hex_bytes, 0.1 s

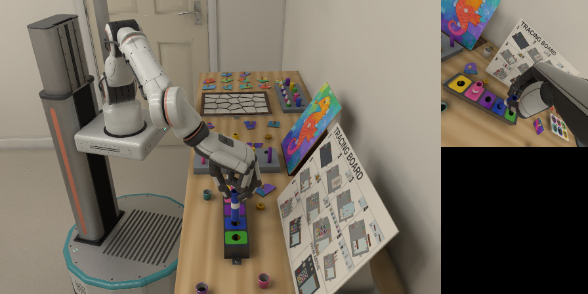R 23 623 805, 4 100 -1, 100 -4 1, 11, tips 22 49 176, 34 81 178, 9 82 178, -15 61 79, -31 59 72. Base. Camera 766, -1 52 86, 100 2 0

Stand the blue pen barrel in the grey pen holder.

80080081680682D802FFF800800800800800800800800800800800800800800800800800800
